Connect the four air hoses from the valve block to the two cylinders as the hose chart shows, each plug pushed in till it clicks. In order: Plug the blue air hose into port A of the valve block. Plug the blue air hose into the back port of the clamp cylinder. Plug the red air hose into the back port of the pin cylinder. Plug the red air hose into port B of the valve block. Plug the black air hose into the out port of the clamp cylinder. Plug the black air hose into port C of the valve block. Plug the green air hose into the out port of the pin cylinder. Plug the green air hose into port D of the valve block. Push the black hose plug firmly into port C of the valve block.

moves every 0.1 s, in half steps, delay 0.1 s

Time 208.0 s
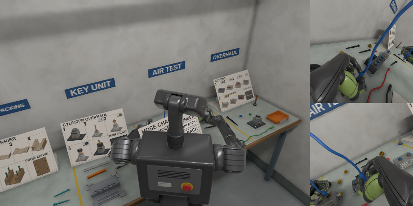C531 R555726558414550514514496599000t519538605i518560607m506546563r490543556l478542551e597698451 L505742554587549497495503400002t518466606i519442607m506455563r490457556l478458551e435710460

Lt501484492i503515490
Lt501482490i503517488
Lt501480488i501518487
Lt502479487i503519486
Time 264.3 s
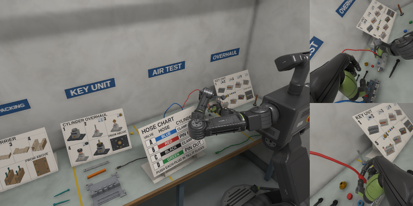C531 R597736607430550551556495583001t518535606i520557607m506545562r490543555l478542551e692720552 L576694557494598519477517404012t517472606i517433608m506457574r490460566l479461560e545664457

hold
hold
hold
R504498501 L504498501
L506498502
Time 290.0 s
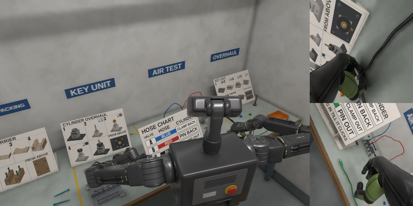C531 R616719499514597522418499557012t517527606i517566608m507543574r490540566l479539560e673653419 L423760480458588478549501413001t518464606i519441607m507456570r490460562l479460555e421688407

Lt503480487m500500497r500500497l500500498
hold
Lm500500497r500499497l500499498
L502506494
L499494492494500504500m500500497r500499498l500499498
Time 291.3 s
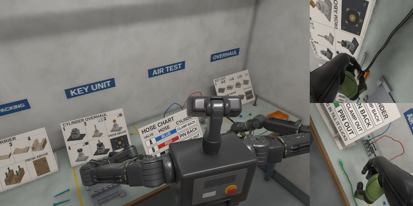C531 R616719499514597522418499557012t517527606i517566608m507543574r490540566l479539560e674653419 L415746472442575469546499411001t518465606i519442608m507455562r490457555l478458550e417681404

Lm500500501
L500498498
hold
hold
B499504500
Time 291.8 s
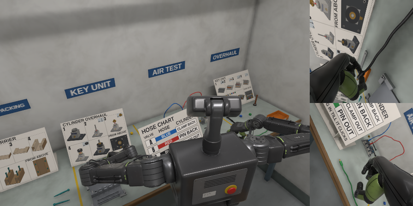C531 R616719500514597522418499557012t517527606i517566608m507543574r490540566l479539560e674653419 L414746471441574468547499412001t517465606i519442608m507455563r489457555l478458550e417681404

B497512500
B494522500
B491531500
B489539500
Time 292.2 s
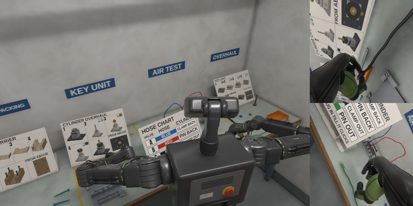C531 R609719496514597522418499557012t517527606i517566608m507543574r490540566l479539560e666653414 L407746468441574468547499411001t517465606i519442608m507455563r489457555l478458550e409681399

B487546500
B486552500
B485557500
B483561500
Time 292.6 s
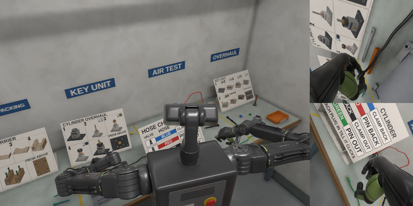C531 R591719486514597522418499557012t517527606i517566608m507543574r490540566l479539560e652653407 L390746458441574468547499412001t517465606i519442608m507455563r489457555l478458550e395681392

B482564499
B482566499
B482567500
B482566500
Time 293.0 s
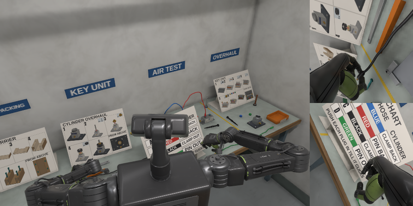C531 R566719473514597522418499557012t517527606i517566608m507543574r490540566l479539560e627653394 L365746445441574468546499411001t517465606i519442608m507455563r489457555l478458550e370681379

B482564500
B483560500
B484556500
Lt501492496i502510494l500500501 B486551500
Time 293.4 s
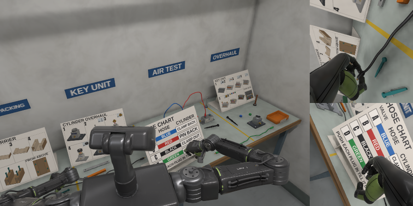C531 R541719460514596522418499557012t517527606i517566608m507543574r490540566l479539560e602653380 L339746432441574468546499411001t517465606i519442608m507455563r489457555l478458550e345681366

B488545500
B490537500
B492528500
R506500502500500500500 B495520500
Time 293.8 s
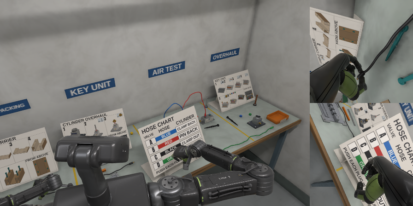C531 R524718451514596522418499557012t517527606i517566608m507543574r490540566l479539560e584653371 L322746423441575468546499411001t518465606i520442608m507455563r489457556l477458551e327681356

B497511500
hold
R504500500
hold
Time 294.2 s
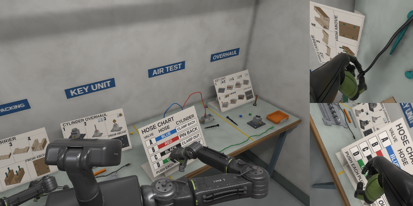C531 R521719449515596522418499557012t517527606i517566608m507543574r490540566l479539560e579653368 L320746421441574468546499411001t518465606i520442608m507455563r489457556l477458551e322681354

hold
hold
hold
hold
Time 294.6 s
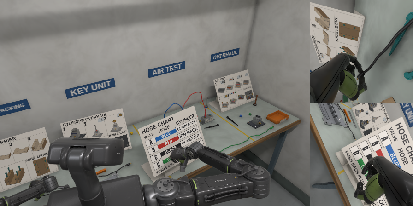C531 R521719449514596522418499557012t517527606i517566608m507543574r490540566l479539560e579653368 L320746421441574468546499411001t518465606i520442608m507455563r489457556l477458551e322681354

hold
hold
R477494494500502498500 L500500498
R451490490502504496500
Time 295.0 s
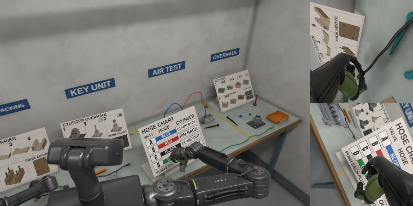C531 R520719449515596522418500558012t517527606i517566608m507543574r490540566l479539560e578653369 L320746421441574468546499411001t518465606i520442608m507455563r489457556l477458551e322681354

R425488488501506492500 L498504496
R405488485501508492500 L496506496
R389490487503510490500 L496508496502500498500
R381494489505512490500 L498510498
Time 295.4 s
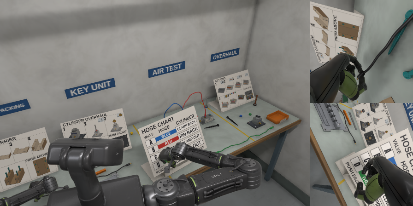C531 R501717447522595522422504562012t517527606i517566608m507543574r490540566l479539560e574656385 L319747421442575468546499411001t518465606i520442608m507455563r489457556l477458551e322681353

R377500496505514490500e421524643 L498510496504500498500
R378508503505516492500e393524645 L498512496
R381516515507518491500 L496512494502500498500
R384526525507520491500 L498514496502500498500
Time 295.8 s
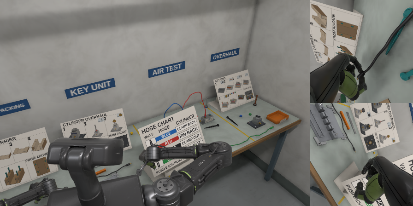C531 R478718447530593523429506570012t517527606i517566608m507543574r490540566l479539560e560659407 L319750421442576470546500411001t518465606i520442608m507455563r489457556l477458551e322682352

R391536541509520491500 L498514496
R402544552510520493500 L500514496t502492497i500510493
R415552565510520495500e381538541 L500514496
R428556574508520497500e392534526 L500514496
